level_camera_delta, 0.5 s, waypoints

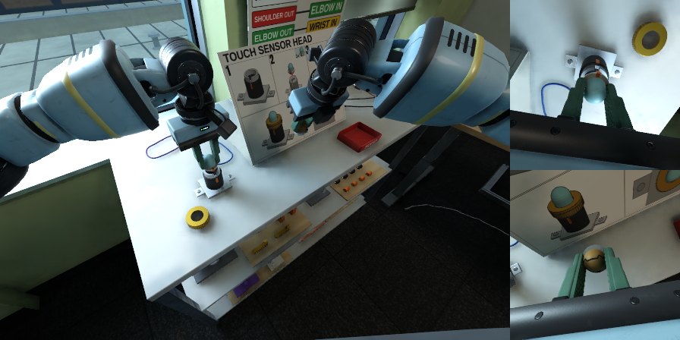R 118 295 419, -10 90 42, 93 -6 37, 26. L -109 332 325, 0 100 0, -82 0 -57, 26. Base. Camera 429, 0 75 66, 100 0 0

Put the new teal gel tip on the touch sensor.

R500500500499499501474 L500513502500500500474 B500500500
